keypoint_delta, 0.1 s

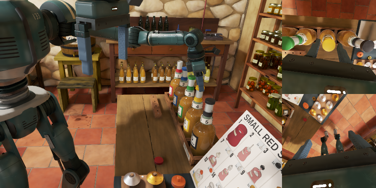R -70 146 447, 0 100 0, -51 0 -86, 110. L 266 376 837, 26 96 -2, -9 1 -100, 50. Base. Camera 655, 1 45 89, 100 -3 0

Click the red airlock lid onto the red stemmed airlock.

R500500500 L499498500 B500500500
